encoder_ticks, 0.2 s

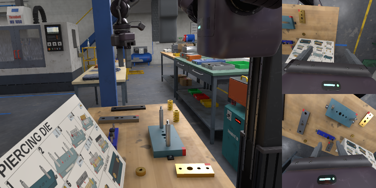R joints 133 34 -125 120 -65 26 140, 411 -139 333, -1 0 -100, -51 86 1, 47. L joints 15 136 -7 122 -71 43 119, 339 408 437, 0 0 -100, 3 100 0, 110. Torso joints 922. Base. Camera 388 734 431, -4 -97 -25, -100 5 -4
3559,2435,624,3414,1306,2346,3640,47,2214,3596,1965,3439,1241,2533,3398,110,922,0,0,2048

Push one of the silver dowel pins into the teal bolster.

3454,2432,594,3368,1341,2242,3425,30,2217,3596,1963,3441,1240,2533,3398,110,922,0,0,2048
